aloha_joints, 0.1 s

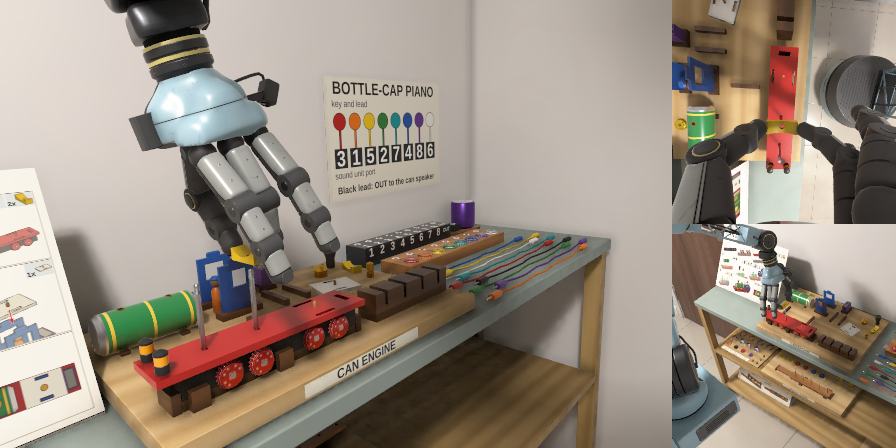R joints -64 56 -58 102 39 54 165, 672 205 179, 0 -26 -97, -99 -13 3, 40, tips 0 -35 176, 30 96 176, 0 28 178, -30 96 176. Torso joints 595. Camera 229 402 280, 80 -57 -19, -59 -81 -6
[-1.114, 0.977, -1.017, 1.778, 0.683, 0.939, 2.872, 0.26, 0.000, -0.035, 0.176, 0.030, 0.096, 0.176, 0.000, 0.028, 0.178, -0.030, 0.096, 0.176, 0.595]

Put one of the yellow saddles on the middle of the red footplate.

[-1.127, 0.997, -1.032, 1.785, 0.717, 0.931, 2.864, 0.16, 0.000, -0.031, 0.175, 0.030, 0.103, 0.172, 0.000, 0.022, 0.176, -0.030, 0.103, 0.172, 0.596]
